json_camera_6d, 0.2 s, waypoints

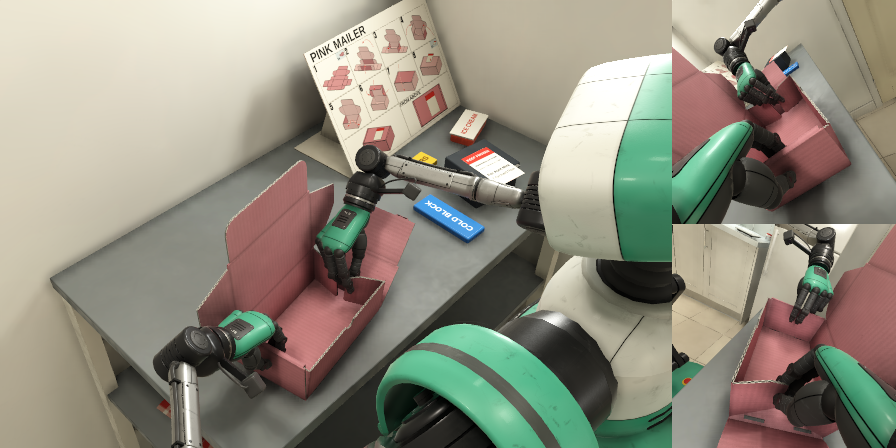R 25 106 1265, 9 90 43, -70 37 -62, 0, tips 17 45 123, 24 55 126, 6 43 120, -10 43 56, -22 42 50. L -111 220 1134, 14 59 80, -53 72 -44, 3, tips 18 -42 122, 24 -60 124, 7 -60 124, -10 -43 54, -22 -42 51. Base. Camera 983, 0 -74 -67
{"right": {"position": [0.025, 0.106, 1.265], "rotation": [0.712, 0.242, -0.658, -0.696, 0.366, -0.618], "gripper": 0.000, "thumb": [0.017, 0.045, 0.123], "index": [0.024, 0.055, 0.126], "middle": [0.006, 0.043, 0.120], "ring": [-0.010, 0.043, 0.056], "little": [-0.022, 0.042, 0.050]}, "left": {"position": [-0.111, 0.220, 1.134], "rotation": [0.834, 0.364, -0.415, -0.534, 0.723, -0.438], "gripper": 0.003, "thumb": [0.018, -0.042, 0.122], "index": [0.024, -0.060, 0.124], "middle": [0.007, -0.060, 0.124], "ring": [-0.010, -0.043, 0.054], "little": [-0.022, -0.042, 0.051]}, "base": [0.000, 0.000, 0.000]}

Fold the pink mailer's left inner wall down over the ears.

{"right": {"position": [0.027, 0.111, 1.270], "rotation": [0.707, 0.220, -0.672, -0.698, 0.367, -0.614], "gripper": 0.000, "thumb": [0.021, 0.061, 0.116], "index": [0.019, 0.034, 0.117], "middle": [0.005, 0.040, 0.119], "ring": [-0.011, 0.043, 0.056], "little": [-0.022, 0.042, 0.051]}, "left": {"position": [-0.108, 0.223, 1.140], "rotation": [0.830, 0.362, -0.424, -0.556, 0.601, -0.574], "gripper": 0.000, "thumb": [0.023, -0.077, 0.101], "index": [0.021, -0.042, 0.116], "middle": [0.005, -0.038, 0.111], "ring": [-0.010, -0.044, 0.056], "little": [-0.021, -0.042, 0.051]}, "base": [0.000, 0.000, 0.000]}
